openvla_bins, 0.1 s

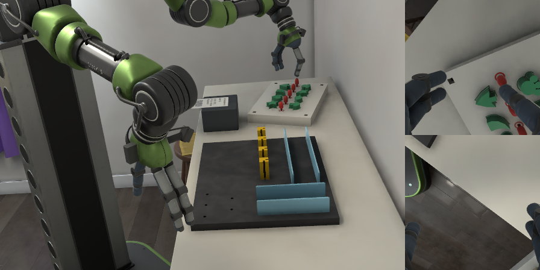R -77 123 894, 10 90 43, 63 27 -73, 126, tips 0 -75 146, 12 74 147, -12 74 147. L 301 -233 1760, 4 87 50, 62 37 -69, 64, tips 0 42 146, 12 -40 147, -12 -40 147. Base. Camera 656, -11 -90 -42

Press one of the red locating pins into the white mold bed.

128 128 128 128 128 128 255 128 128 128 128 128 128 128 128 128 128 128 128 128 128 128 131 128 128 128 128 128 128 128 128 128 128 128 128
